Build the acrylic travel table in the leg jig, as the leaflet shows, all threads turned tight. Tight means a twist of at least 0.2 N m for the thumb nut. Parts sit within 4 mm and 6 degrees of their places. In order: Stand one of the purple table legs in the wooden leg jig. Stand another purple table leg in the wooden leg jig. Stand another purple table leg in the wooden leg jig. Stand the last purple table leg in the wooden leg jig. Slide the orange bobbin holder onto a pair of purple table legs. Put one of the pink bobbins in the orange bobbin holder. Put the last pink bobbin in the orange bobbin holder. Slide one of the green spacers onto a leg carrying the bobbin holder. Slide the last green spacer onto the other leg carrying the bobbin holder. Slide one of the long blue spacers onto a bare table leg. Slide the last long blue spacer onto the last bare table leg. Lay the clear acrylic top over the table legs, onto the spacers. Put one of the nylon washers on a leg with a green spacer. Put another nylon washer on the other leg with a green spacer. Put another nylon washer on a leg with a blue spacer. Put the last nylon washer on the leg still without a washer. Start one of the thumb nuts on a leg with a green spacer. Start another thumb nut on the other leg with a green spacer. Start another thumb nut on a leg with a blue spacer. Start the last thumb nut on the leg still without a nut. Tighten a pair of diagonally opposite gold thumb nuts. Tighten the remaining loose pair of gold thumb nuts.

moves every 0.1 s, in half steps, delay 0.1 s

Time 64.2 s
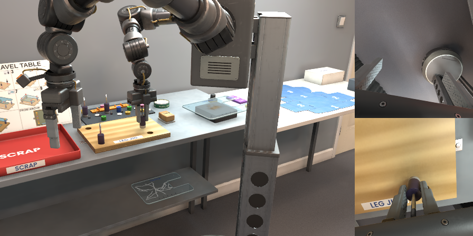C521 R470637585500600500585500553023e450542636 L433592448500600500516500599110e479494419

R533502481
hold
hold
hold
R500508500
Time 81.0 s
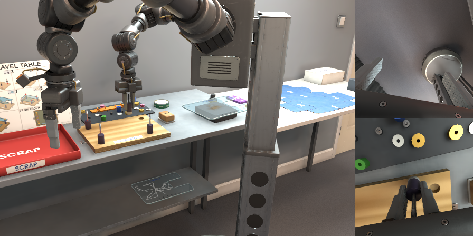C521 R452637624499600500585501553023e466539676 L433592449500600500516500599110e479494419

R563504491
R534502494
hold
hold
hold
R500510500
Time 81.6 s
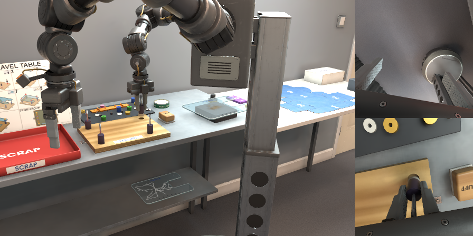C521 R461637623500600500585500553023e466540677 L433592449500600500516500599110e479494419

R500518500
R500522500
R500518500
R500516500
R500514500
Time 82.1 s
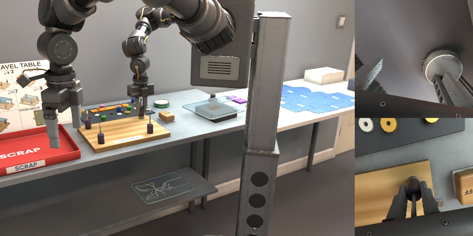C521 R461641623500600500585500553023e466544676 L433592449500600500516500599110e479494419

R500514500
R500512500
R500508500
hold
hold
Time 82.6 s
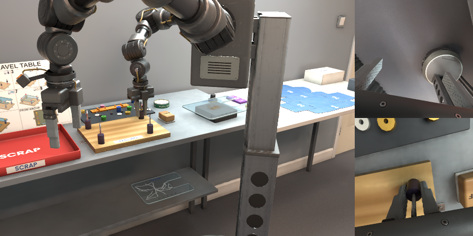C521 R461644623500600500585500553023e467546676 L433592449500600500516500599110e479494419

R500502500500500500510
hold
hold
hold
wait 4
R501474502
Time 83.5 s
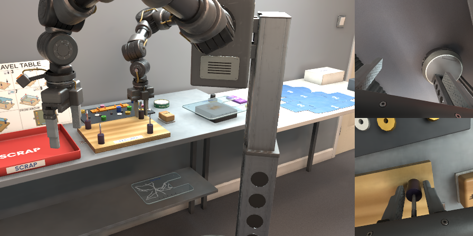C521 R461645623500600500585500553033e467546676 L433592449500600500516500599110e479494419

R501446502
R500418500
R500410500500502500508e498426504
R493422504500508500500
R487444513502514499500
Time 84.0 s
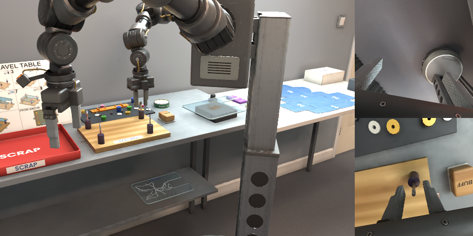C521 R461628623499600500585501552036e467532678 L433592449500600500516500599110e479494419

R483472518499516498500
R478492521500518500500
R469506529500526500500
R459512536500538500500
R446524549500556500500
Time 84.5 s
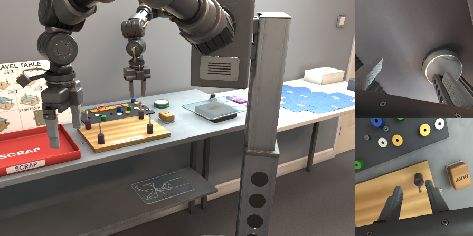C521 R456623628500600500592500539041e469529681 L433592449500600500516500599110e479494419

R435534558500574500500
R429540567500582500500e511526514
R424540570500582500500e506522506
R425542572501582502500
R424542570501582502500
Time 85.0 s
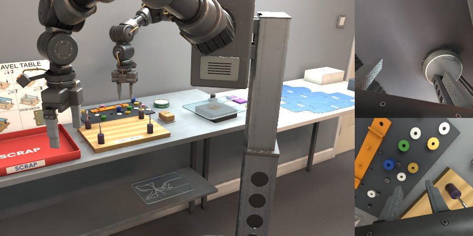C521 R437632644501600500596499473041e472536685 L433592449500600500516500599110e479494419

R426544569501580502500
R428538565501576502500
R444532553501562502500
R458522539501546502500
R477512520501524502500
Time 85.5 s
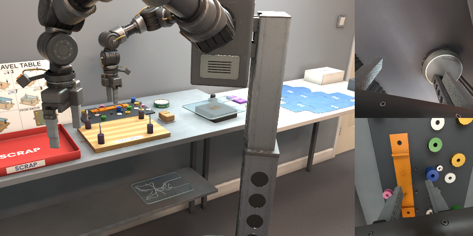C521 R421642659500600500561500421041e470545680 L433592449500600500516500599110e479494419

hold
hold
R502498499500500500500
R500500500
hold
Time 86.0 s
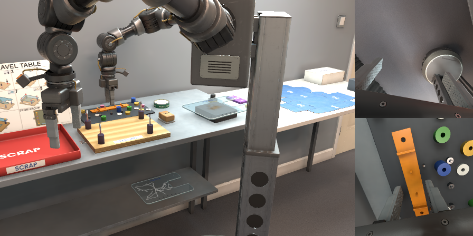C521 R419643661500600500556500417041e469545680 L433592449500600500516500599110e479494419

hold
hold
R500518500
R500534500
R502540499
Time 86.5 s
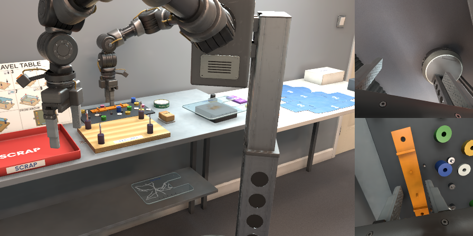C521 R419646661500600500556500417041e469547678 L433592448500600500516500599110e479494419

R499530498
R500516500
hold
hold
hold
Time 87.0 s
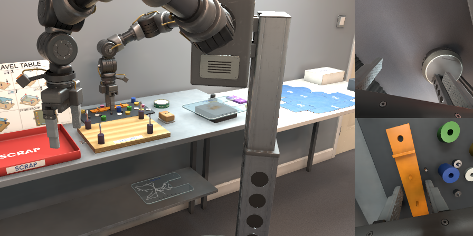C521 R419650661500600500556500417041e469550677 L433592449500600500516500599110e479494419

R500500500500500500482
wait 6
R500500500500500500490
hold
hold
hold
hold
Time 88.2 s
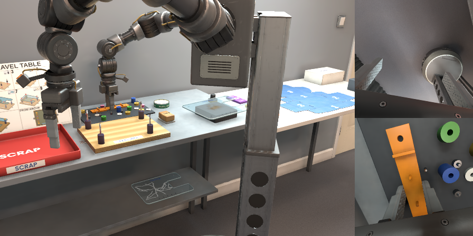C521 R419650661500600500556500417031e468550677 L433592449500600500516500599110e479494419

R500472500
R499446498500498500500e505460516
R499434487500492500500e500452512
R502442466500482500500e490460499
R501450435500466500500e483466485
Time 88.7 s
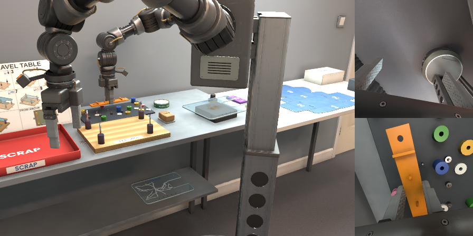C521 R419639658500600500560500420031e468542679 L433592449500600500516500599110e479494419

R498456408500452500500e472468468
R499456391499444498500
R500456388499444498500
R499456387500442500500
R499456387500440500500
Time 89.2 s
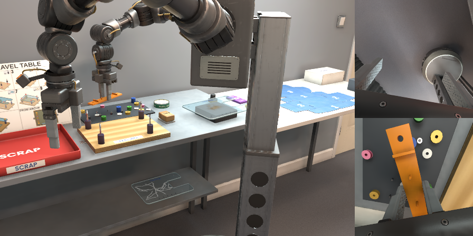C521 R419628632500600500590500456031e461535668 L433592448500600500516500599110e479494419

R499464384500440500500
R498474382500442500500e463476417
R499488380500442500500e464482411
R499496380500442500500e468486402
R500500381500442500500
